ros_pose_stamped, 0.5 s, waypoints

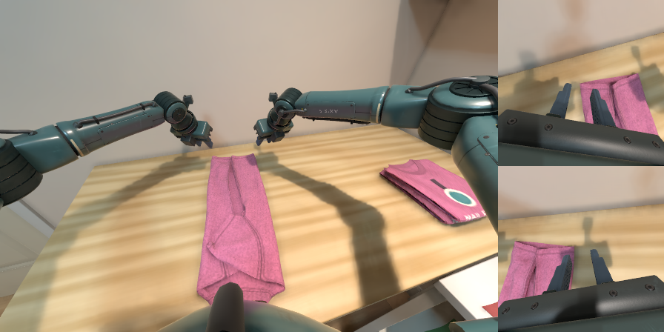R 673 -115 871, 53 18 -83, 33 -94 1, 33. L 674 99 871, 53 -22 -82, -35 -94 2, 33. Base. Camera 114 -8 1207, 78 -7 -63, -9 -100 0
right_pose: {position: {x: 0.6730, y: -0.1147, z: 0.8708}, orientation: {x: -0.941, y: -0.162, z: -0.292, w: 0.047}}
right_gripper: {position: 0.0329}
left_pose: {position: {x: 0.6735, y: 0.0993, z: 0.8712}, orientation: {x: 0.939, y: -0.168, z: 0.292, w: 0.063}}
left_gripper: {position: 0.0334}
base: {forward: 0.0000, left: 0.0000, turn_left: 0.000}

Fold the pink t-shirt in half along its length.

right_pose: {position: {x: 0.6961, y: -0.0799, z: 0.8108}, orientation: {x: -0.940, y: -0.162, z: -0.296, w: 0.046}}
left_pose: {position: {x: 0.6909, y: 0.0790, z: 0.8105}, orientation: {x: 0.938, y: -0.169, z: 0.296, w: 0.062}}
